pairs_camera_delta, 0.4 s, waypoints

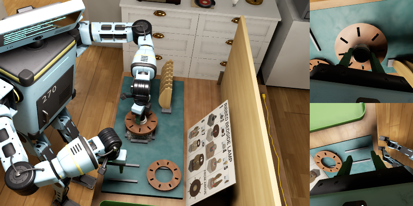R -170 272 1256, -4 66 75, -100 -8 1, 56. L -69 72 1488, -5 67 74, 39 -67 63, 50. Base. Camera 1282, 5 -67 -74

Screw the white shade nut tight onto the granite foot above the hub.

R: position x=+1 y=+0 z=+0 | L: position x=+1 y=+1 z=+1 rotation rx=-2.1 ry=+29.6 rz=+32.7 grip=-8 | base forward=+0 left=+0 turn_left=+0.0
